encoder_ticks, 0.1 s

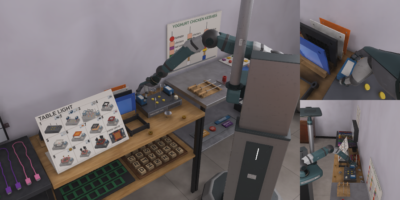R joints -90 68 68 6 45, 19 733 83, -43 15 -89, 56 82 -13, 64, tips 15 7 124, 21 86 125, 4 86 125. Torso joints 733. Base. Camera -1363 138 1033, 78 30 -54, 34 -94 -3
1019,2822,2826,2113,2560,64,15,7,124,21,86,125,4,86,125,733,0,0,2048

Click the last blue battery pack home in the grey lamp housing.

1020,2828,2822,2112,2559,49,20,62,106,20,46,115,4,63,120,733,0,0,2048
